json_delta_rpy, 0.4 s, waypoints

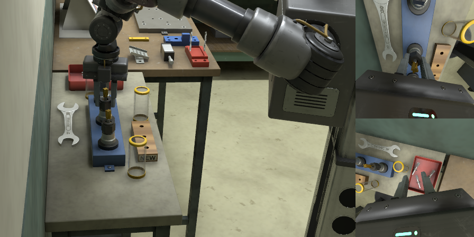R 651 -220 179, 30 30 -90, 71 -71 0, 34. L 551 59 98, 0 0 -100, -99 -16 0, 29. Base. Camera 211 1352 786, 10 -87 -48, -99 -15 7

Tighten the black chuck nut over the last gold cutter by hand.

{"right": {"position": {"x": 0.3, "y": -0.2, "z": -0.2}}, "left": {"position": {"x": 0.9, "y": -1.4, "z": -0.3}, "rotation": {"roll": 0.0, "pitch": 0.0, "yaw": -42.8}, "grip": 0.38}, "base": {"forward": 0.1, "left": 0.0, "turn_left": 0.0}}
